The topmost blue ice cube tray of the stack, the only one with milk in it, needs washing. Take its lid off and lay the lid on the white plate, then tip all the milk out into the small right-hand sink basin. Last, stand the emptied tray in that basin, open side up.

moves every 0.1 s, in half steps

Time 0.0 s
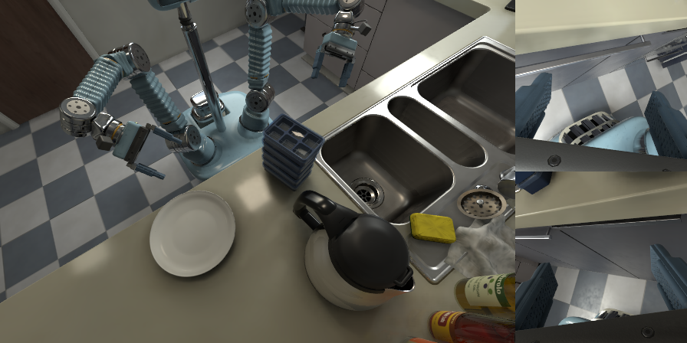C562 R433634335581554478451542423094e385621425 L547637405472563428409459500094e496619483

R499498502 L499498502
R499494502 L499494502
R499482502e500484500 L500482500e500484500
R500466500e500466500 L500466500e500466500
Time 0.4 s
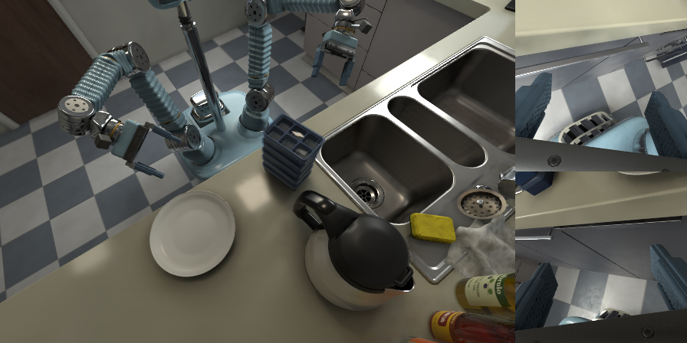C562 R433631335581554478451542423094e385620425 L547635404472563428409459500094e496618483

R500452500e500456500 L500452500e500456500
R499444502e499456497 L499444502e503456499
R497444501e499456497 L497444501e503456499
R498450499e501456498 L497450501e500456500
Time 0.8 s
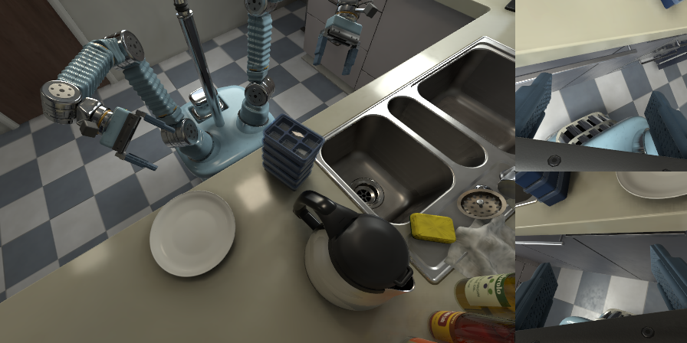C562 R433620335581554478451542423094e385610425 L547624405472563428409459500094e496609483

R500458500e500456500 L500456500e500458500
R499456502e500458500 L500456500e500458500
R499456502e500458500 L500456500e500458500
R500456500e500458500 L499456502e500458500
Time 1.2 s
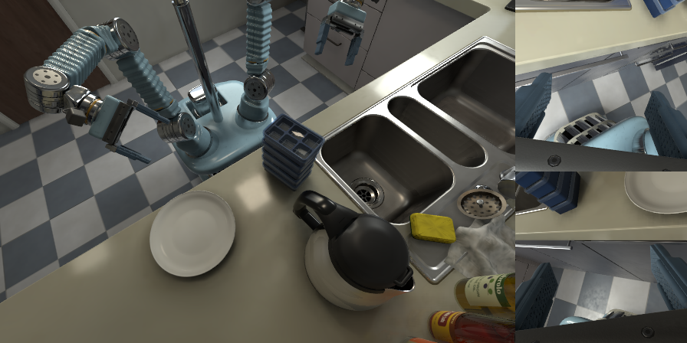C562 R433612335581554478451542423094e385601425 L547615404472563428409459500094e496600483

R500456500e500456500 L499456502e500456500
R499464502e501456503 L499464502e497456501
R497478501e500468504 L500478500e497466501
hold
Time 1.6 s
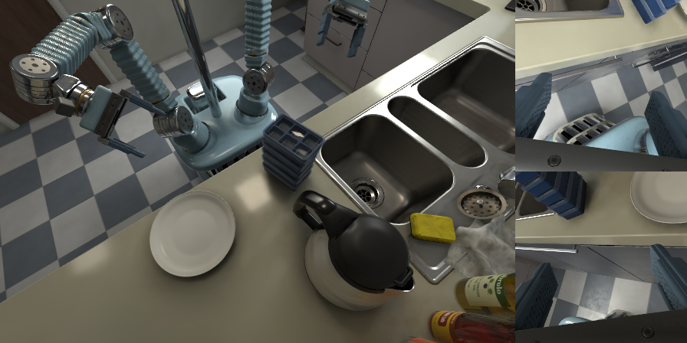C562 R433606335581554478451542423094e385593425 L548609404472563428409459500094e496592483

L497496501
hold
hold
hold
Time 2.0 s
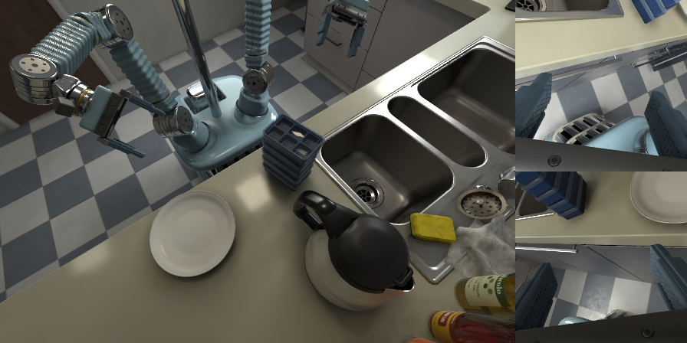C562 R433606335581554478451542423094e385593425 L547609405472563428409459500094e495591483

R520490500497502501500
R545482499494504504500
R573474499488506508500
R593468499485506509500
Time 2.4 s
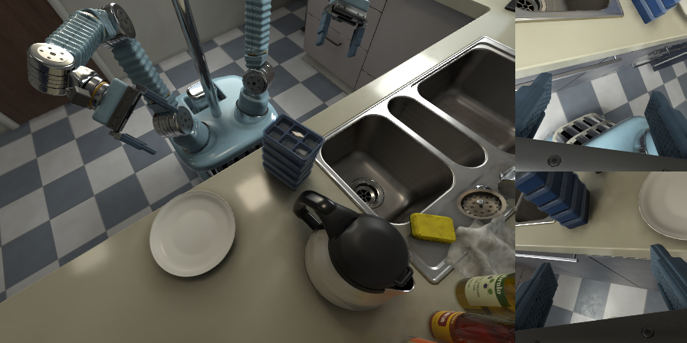C562 R444603334578556473448535422094e387593426 L547609405472563428409459500094e495591483

R609462498482508509500
R619460496480510510500
R621458496480510510500
R618458497481510509500
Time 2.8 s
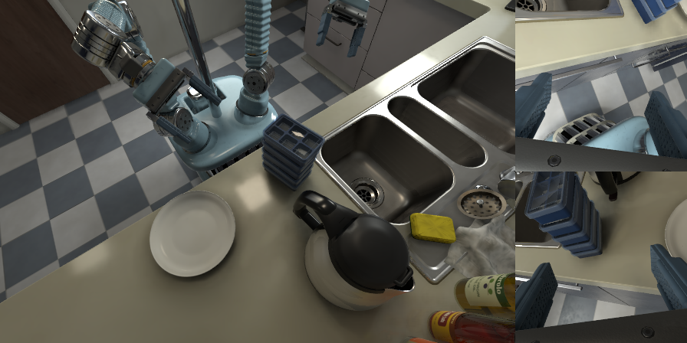C562 R469595334571558460440520422094e395591425 L547609405472563428409459500094e495591483

R618456497481510509500e577494487
R618456497481510509500e607500497
R612460497482508509500e614506496
R600464498485508509500e609512493
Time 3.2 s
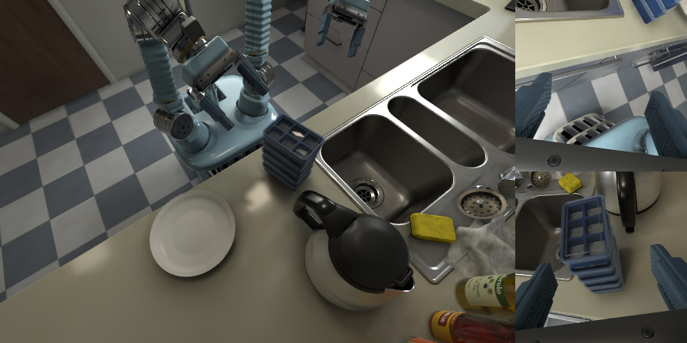C562 R492587333564557449434506425094e415591423 L548609405472563428409459500094e495591483

R576472498486506507500e590516495
R552482498e563514496
R525488498496500500500e530508496 L497496501
hold
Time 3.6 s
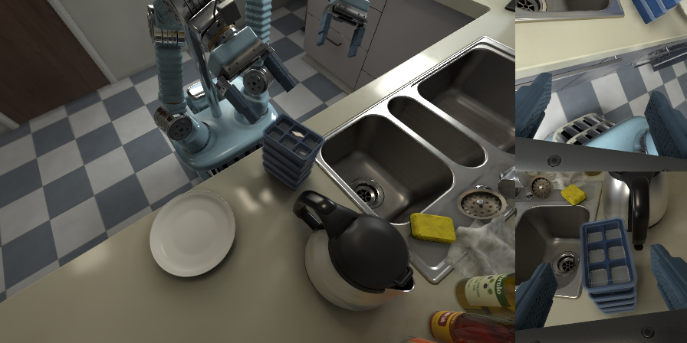C562 R502584333561556445433500426094e429593422 L548609405472563428409459500094e495591483

R497496501498500499500
hold
hold
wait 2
R493492501
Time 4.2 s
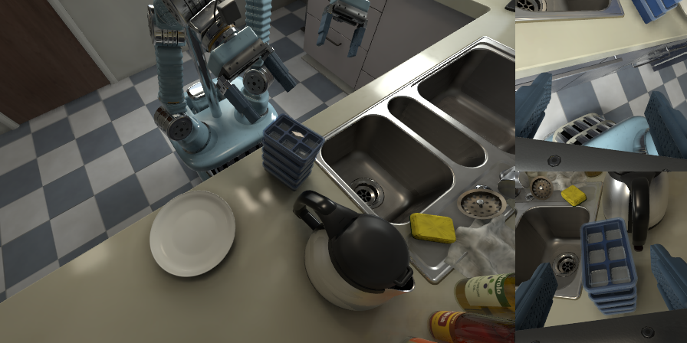C562 R502584333561556444433500426094e429593422 L548609405472563428409459500094e496591483

hold
R495494502
hold
hold
R503514493505500504500
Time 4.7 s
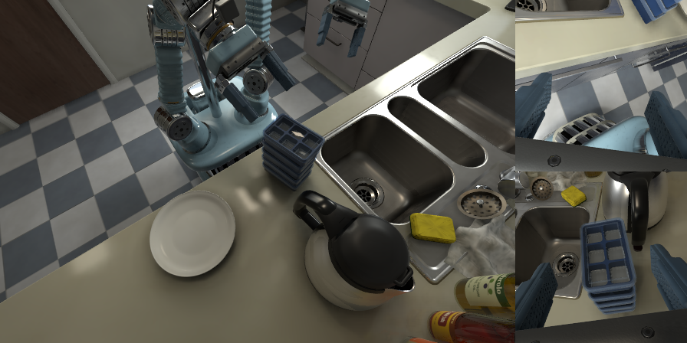C562 R502584333561556444433500426094e429593422 L548609405472563428409459500094e496591483

R509532486508500510497
R514544480510500511500
R515546483509500509497
R511540485
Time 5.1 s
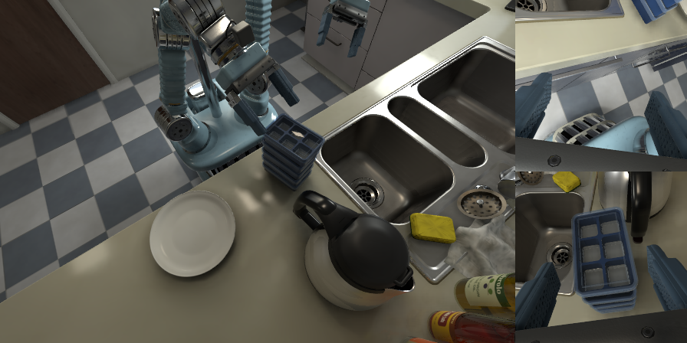C562 R505592329557563448433500426088e433594418 L548609405472563428409459500094e495591483

R509532491502500501497
R503518495
R498504499500500500497
R497498501
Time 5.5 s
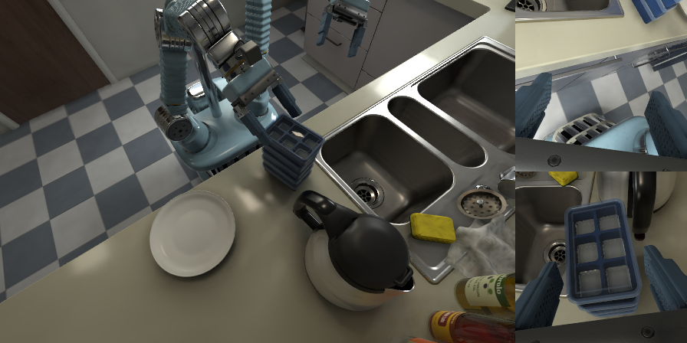C562 R506597328557564449433500426082e434594418 L548609405472563428409459500094e495591483

R497496501500500500497
hold
R497496501500500500497
hold
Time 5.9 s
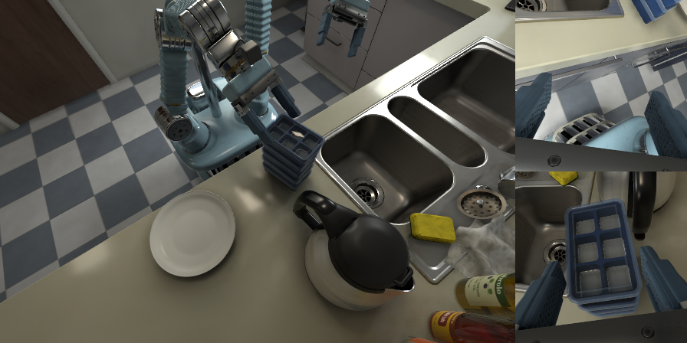C562 R506597328557564449433500426076e434594418 L548609405472563428409459500094e495591483

R497498501500500500497
hold
R497496501500500500497
R497496501
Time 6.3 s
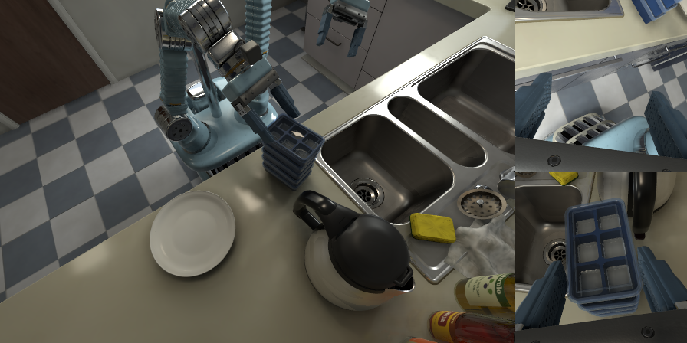C562 R506597328557565449433500426071e434594418 L548609405472563428409459500094e495591483

R497496501500500500497
hold
hold
hold
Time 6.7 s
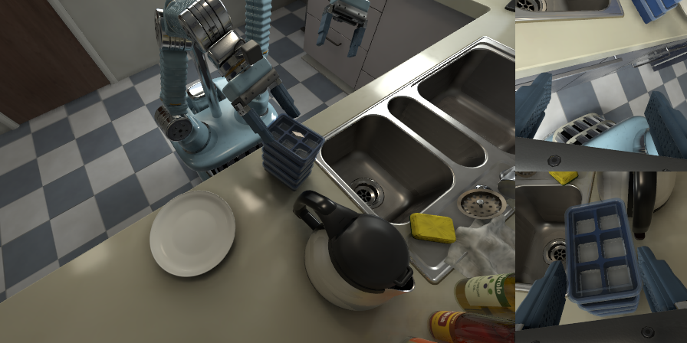C562 R506597328556565449433500426071e434595418 L548609405472563428409459500094e495591483

hold
R497478501 L479498493490504502500
R493462506500496500500 L459498483478508505500
R483466518498482499500 L438498476465514508500
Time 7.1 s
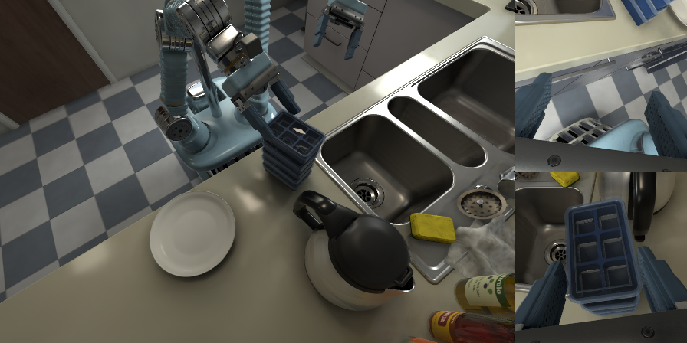C562 R506594328557565449433500425071e434594416 L544610403469557424409458506094e493592485

R472476531499468497500 L423500471457518511500
R464488545501458498500 L414500467452518513500
R460494552500454500500 L414498467451518515500
R460496554500452500500 L414498467451520515500
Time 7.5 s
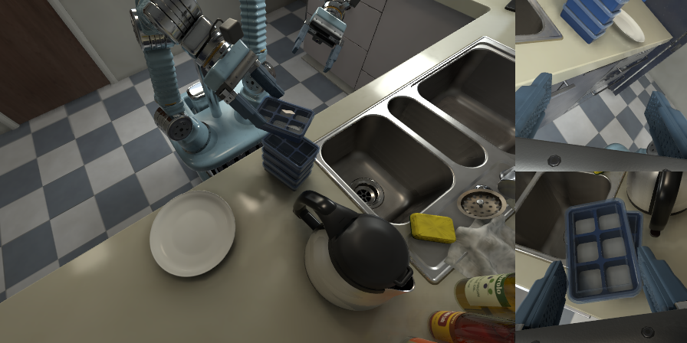C562 R500591337569564466456500410071e419590415 L527610396454527415416456531094e488594491

R458498553500452500500 L414496467452520513500
R456498552500450500500 L413494464452520513500
R455498554500450500500 L413494464452520513497
R455496554500450500500 L415492461452520513500
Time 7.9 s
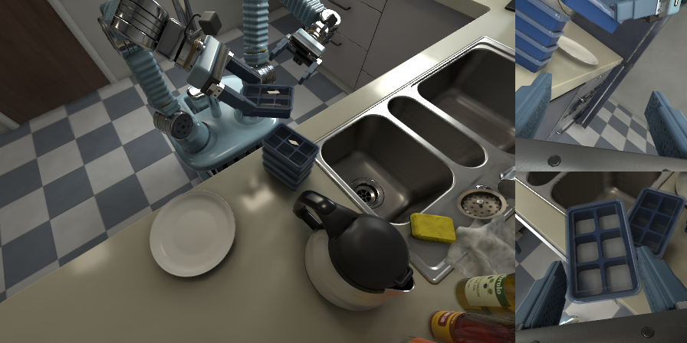C562 R491591348576564492490499400071e403588409 L510610388441492420426464557091e493595494

R454496556500450500500 L416490459451518515497
R452496555500452500500 L415488454451518515500
R452498555500452500500 L416486452450518512497
R454498552500452500500 L419486451452518513500
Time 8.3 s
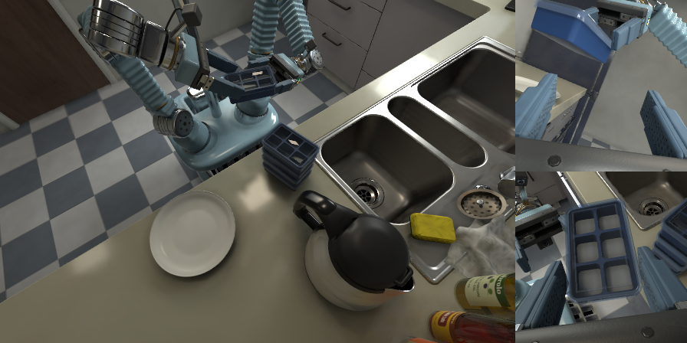C562 R482591359574564519526499403071e393589403 L492608379433460437438481576085e508593482

R456496548502456501500 L422488455455518512497
R464496539502466501500 L439490465465514510500
R473496529500476500500 L458492476474510508497
R484496519500486500500 L478494490485506504500
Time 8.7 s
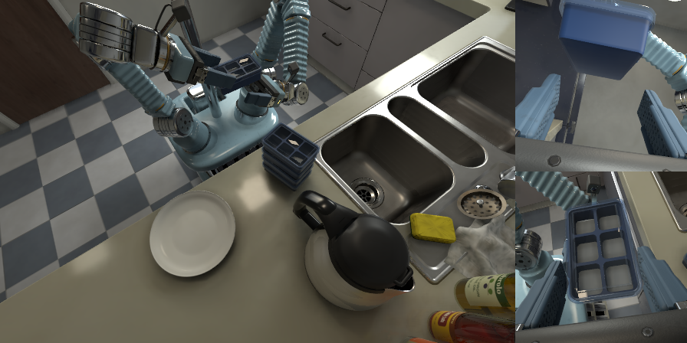C562 R475591367567564538550499413071e390590400 L479606371432441457448498585079e521594461

L492496498
hold
hold
hold
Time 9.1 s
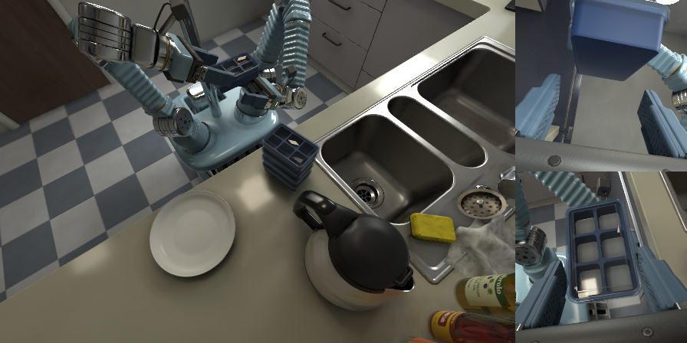C562 R474591368566564539551500414071e390590400 L478606370432440459448500586079e521594459

hold
hold
R501498503 L499494502
R503498503
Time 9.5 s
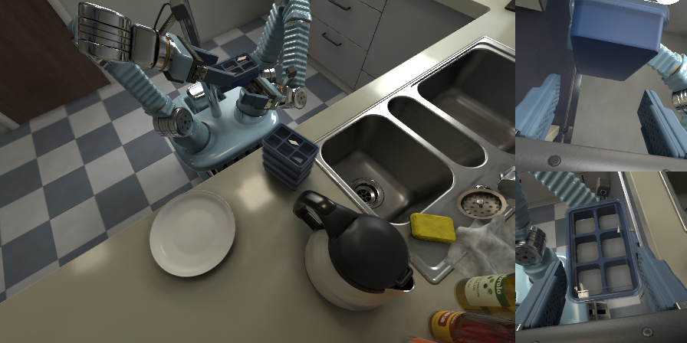C562 R474591368566564539551500414071e390590400 L478606370432440459448500586079e521594459

hold
hold
hold
R499496502500500500496 L488488497
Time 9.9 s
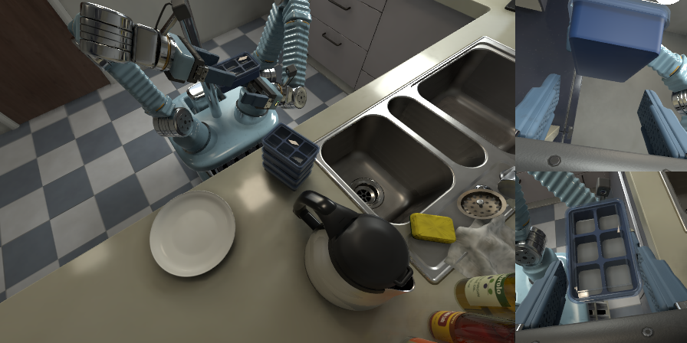C562 R474591368566564539551500414071e390590400 L478606370432440459448500586079e521594459

L476478489500500500496
L470472484
L469470481
L470472484
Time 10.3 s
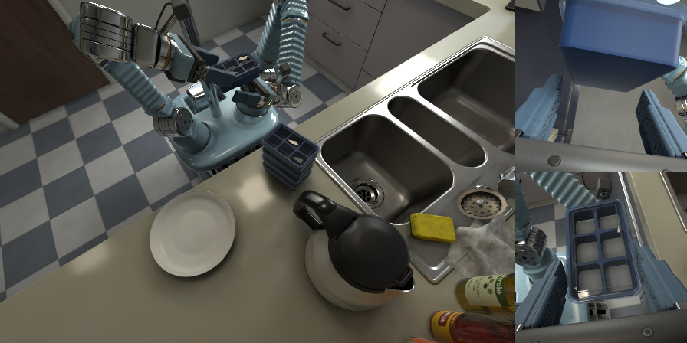C562 R474591368566564539551500414071e390590399 L473601367432440459449500586075e520594458

L475476488498500499496
L487486494
L494494499501500498496
hold
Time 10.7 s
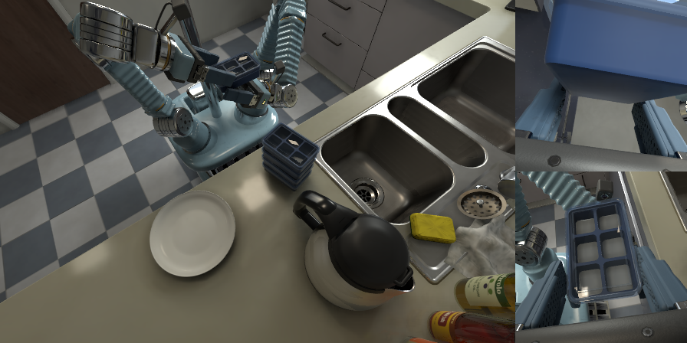C562 R474591368566564539551500414071e390590399 L469598365431440459449500586067e520594458

L499498502500500500496
hold
L501498503500500500496
hold
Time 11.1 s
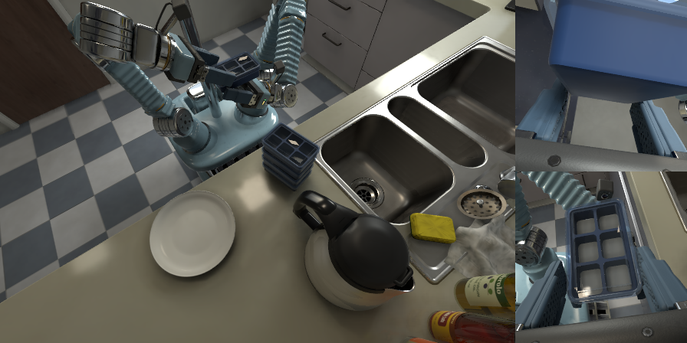C562 R474591368566564539552500414071e390590399 L469598365431440459449500586062e520594458

L499496502500500500496
hold
L499498502500500500496
hold
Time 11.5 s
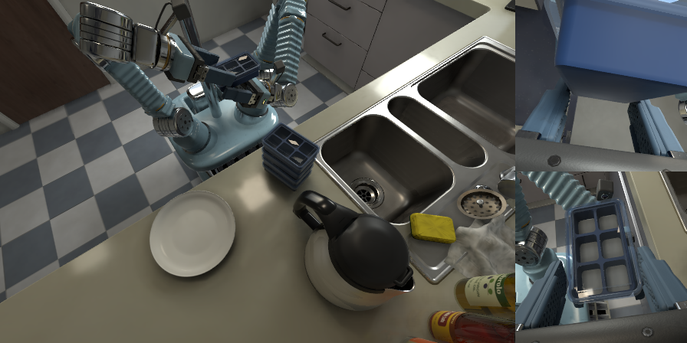C562 R474591368566564539551500414071e390590399 L469598365431440459449500586058e520594458

L499498502500500500496
hold
L499496502500500500496
R497492501
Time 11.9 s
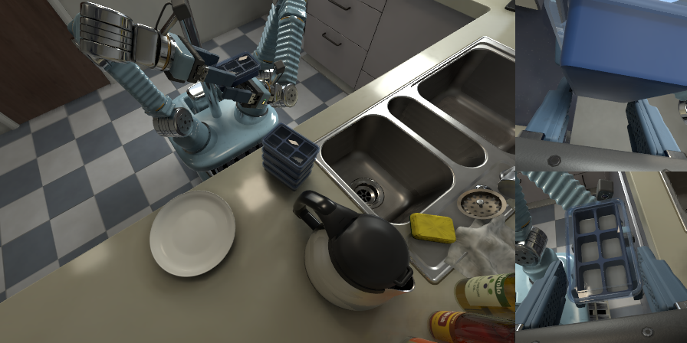C562 R474591368566564539551500414071e390590399 L469598365431440459449500586054e520594458

R497488501 L499496502500500500496
R499486502 L501498503
R499482502 L501502503500500500496
R497478501 L501502503
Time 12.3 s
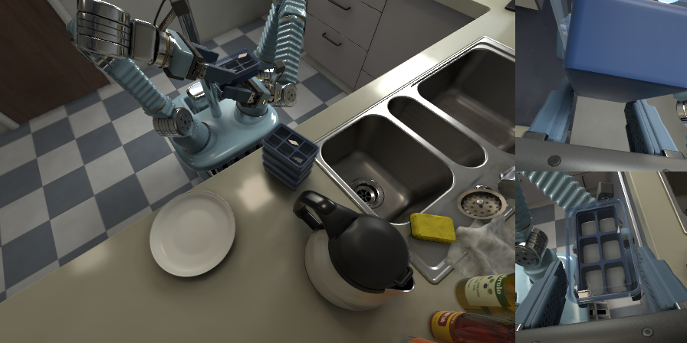C562 R474589368566564539551500414071e390590398 L469598365431440459449500586051e520594458

R499476502 L499498502498500499496
R499472502
R499470502 L499496502500500500496
R499480502
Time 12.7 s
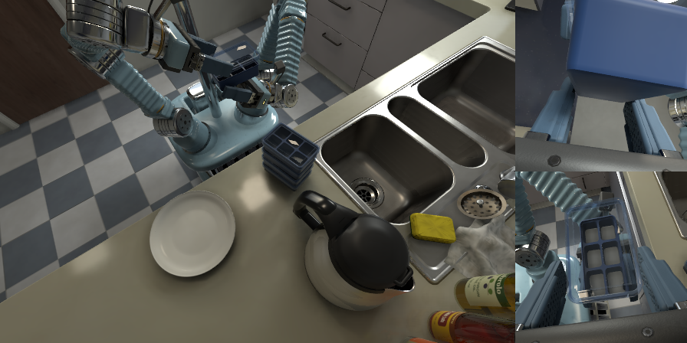C562 R474584368566564539551500414071e389591392 L469598365431440459449501586049e520594458

L497496501500500500506
hold
L499498502500500500506
hold
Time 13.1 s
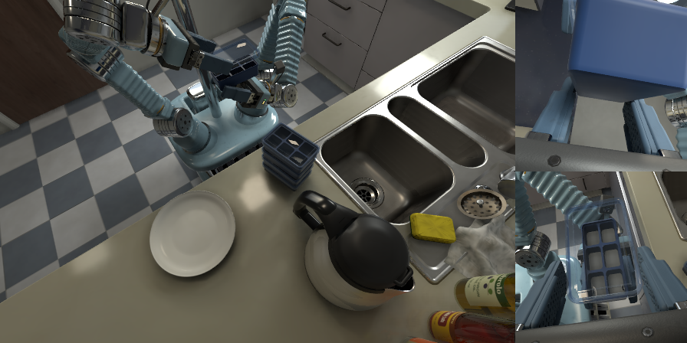C562 R474583368566564539551500414071e389591391 L469598365431440459449500586048e520594458

R491496491500504500500
R477496474500510500500 L499496502
R456498451500518500500
R438500425500526500500
